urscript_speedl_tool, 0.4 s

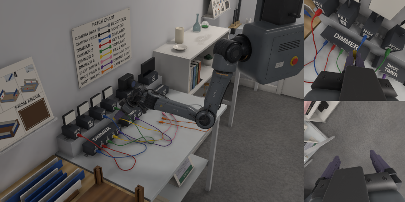R 807 950 2075, 0 100 0, 88 0 47, 94. L -193 972 1469, -63 76 12, 19 0 98, 11. Base. Camera 1126, 0 51 86, 100 0 0

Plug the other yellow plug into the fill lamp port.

speedl(in_tool([0.000, 0.000, 0.000, 0.00, 0.00, 0.00]), a=5) # right
rq_move(0) # right
speedl(in_tool([0.091, -0.153, 0.076, -0.43, -0.02, 0.50]), a=5) # left
rq_move(255) # left
set_base([0.000, 0.000, 0.000])
